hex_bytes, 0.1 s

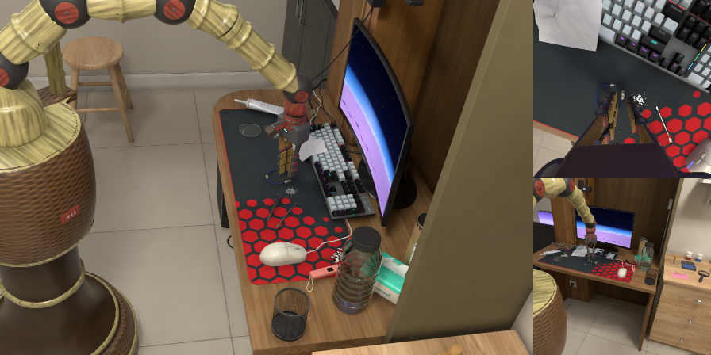R 150 1135 1380, 0 100 0, 61 0 -79, 19. Camera 1193, 5 65 76, 100 -7 0

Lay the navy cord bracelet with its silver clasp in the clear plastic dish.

7F980981F8027FA81BDA3
